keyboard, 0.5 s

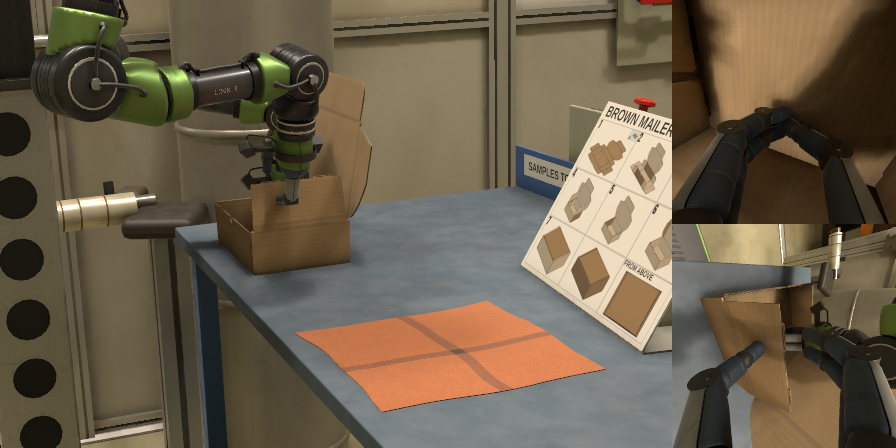R -110 384 1807, -26 62 74, -21 -79 58, 41, tips 0 -30 146, 12 28 147, -12 28 146. L -92 520 1940, 13 94 -32, -33 34 88, 0, tips 0 2 142, 12 -3 145, -12 -3 145. Base. Camera 536, -1 25 97, 100 4 0

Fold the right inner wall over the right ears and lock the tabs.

R> a4 f3 w11 x1
